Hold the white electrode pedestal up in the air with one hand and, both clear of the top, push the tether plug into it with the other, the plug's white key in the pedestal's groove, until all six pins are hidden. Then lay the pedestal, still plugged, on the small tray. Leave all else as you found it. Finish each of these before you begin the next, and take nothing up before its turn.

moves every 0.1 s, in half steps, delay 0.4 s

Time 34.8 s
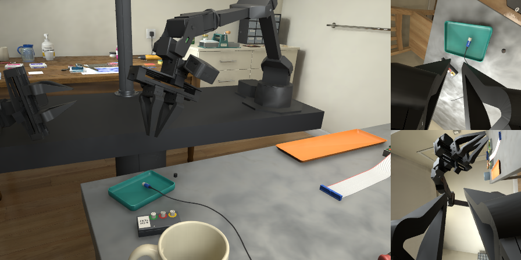C522 R441542396597475499525596490024 L484556382482591462574538555016

hold
hold
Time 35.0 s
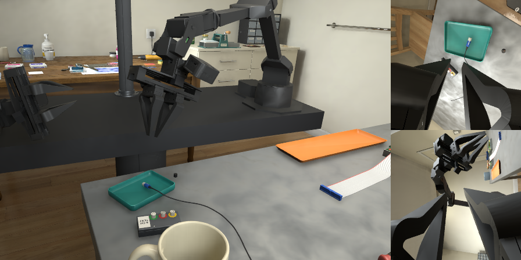C522 R441542396597475499525596490024 L484556382482591462574538555016

hold
hold
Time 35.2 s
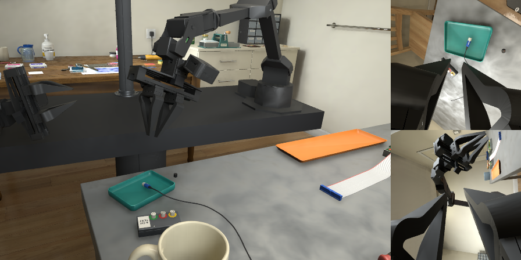C522 R441542396597475499525596490024 L484556382482591462574538555016

hold
hold
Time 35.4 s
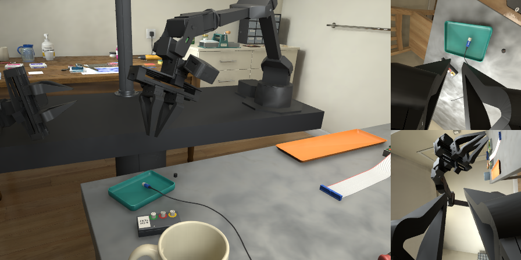C522 R441542396597475499525596490024 L484556382482591462574538555016

hold
hold
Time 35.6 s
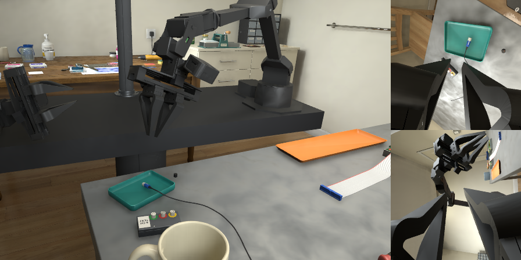C522 R441542396597475499525596490024 L484556382482591462574538555016

hold
hold
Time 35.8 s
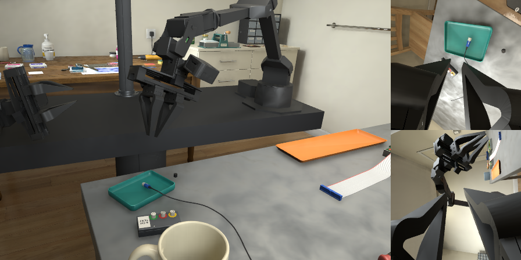C522 R441542396597475499525596490024 L484556382482591462574538555016

hold
hold
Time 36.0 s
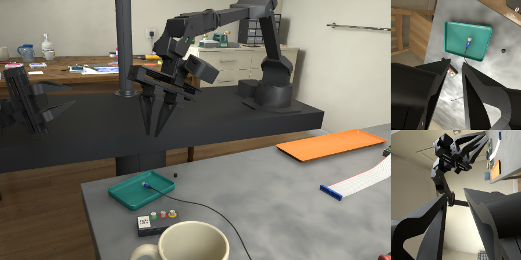C522 R441542396597475499525596490024 L484556382482591462574538555016

hold
hold
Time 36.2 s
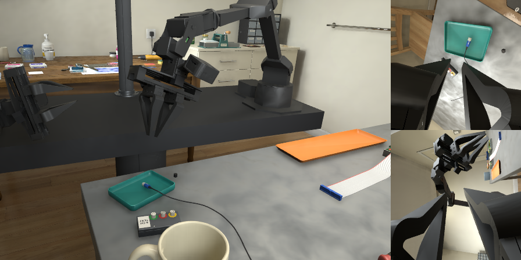C522 R441542396597475499525596490024 L484556382482591462574538555016

hold
hold
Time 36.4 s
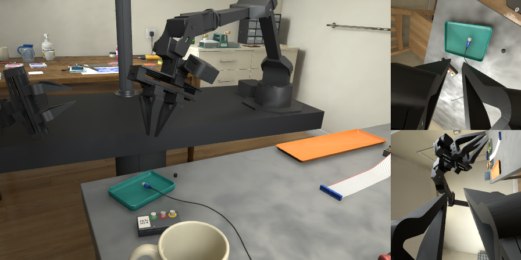C522 R441542396597475499525596490024 L484556382482591462574538555016

hold
hold
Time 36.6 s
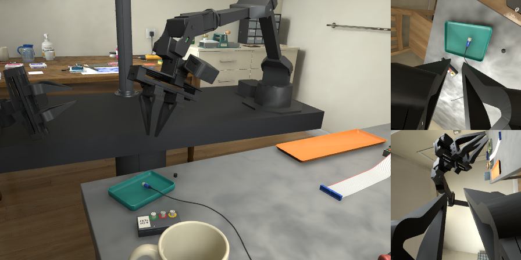C522 R441542396597475499525596490024 L484556382482591462574538555016

done
